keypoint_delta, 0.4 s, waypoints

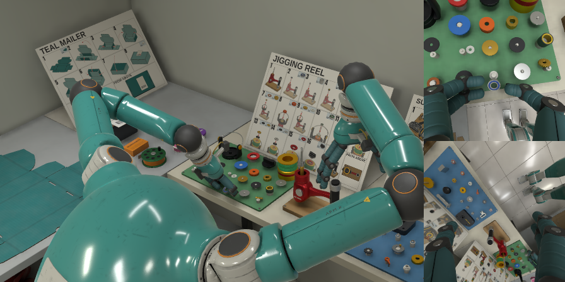R 246 899 1307, 0 100 1, -97 0 -24, 126, tips 0 -75 146, 12 74 147, -12 74 147. L -46 1142 1623, 37 89 26, 59 -1 -81, 30, tips 0 24 129, 12 -23 130, -12 -23 130. Base. Camera 1153, -4 52 85, 100 8 0

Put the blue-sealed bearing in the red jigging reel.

R500501499500499501500499501 L502504501496501505503500496t500496500i500504500m500504500 B500500500
